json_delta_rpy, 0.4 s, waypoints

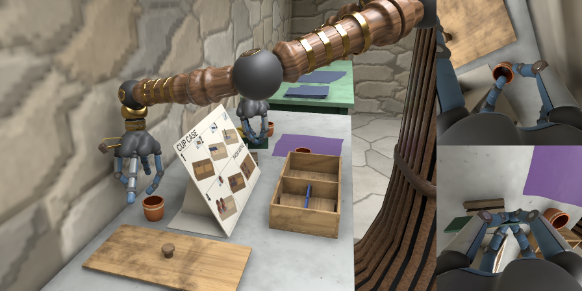R 499 -156 89, -17 -1 -98, -74 66 12, 6, tips 0 -12 178, 12 -1 177, -2 13 178, -14 2 178. L 818 314 100, -5 20 -98, 98 21 -1, 26, tips 0 23 179, 146 0 158, 0 -23 179, -146 0 158. Base. Camera 420 1217 624, 16 -91 -38, -99 -16 -3

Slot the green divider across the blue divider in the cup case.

{"right": {"position": {"x": -85.2, "y": 46.7, "z": 59.8}, "rotation": {"roll": -0.1, "pitch": 0.1, "yaw": 0.2}, "grip": 0.00, "thumb": {"thumb_x": 0.0, "thumb_y": 13.4, "thumb_z": -7.8}, "index": {"index_x": -15.5, "index_y": 2.7, "index_z": -9.6}, "middle": {"middle_x": 3.7, "middle_y": -18.9, "middle_z": -11.9}, "ring": {"ring_x": 20.0, "ring_y": -5.1, "ring_z": -12.0}}, "left": {"position": {"x": -0.1, "y": -0.3, "z": 0.3}, "thumb": {"thumb_x": 0.0, "thumb_y": 0.5, "thumb_z": -0.4}, "index": {"index_x": 0.6, "index_y": 0.0, "index_z": 0.2}, "middle": {"middle_x": 0.0, "middle_y": 0.2, "middle_z": -0.1}, "ring": {"ring_x": -0.7, "ring_y": 0.0, "ring_z": 0.1}}}
